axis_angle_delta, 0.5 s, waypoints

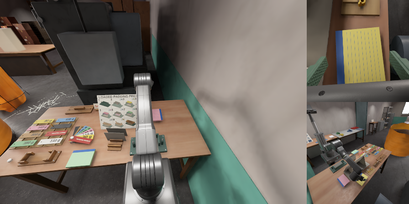R 762 70 91, -6 54 -84, 100 10 0, 110. Base. Camera -82 -8 763, 76 -7 -64, -10 -100 0

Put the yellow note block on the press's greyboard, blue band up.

position: 0.0 1.6 -3.3; rotation: 0.11 0.90 -0.42 0.1
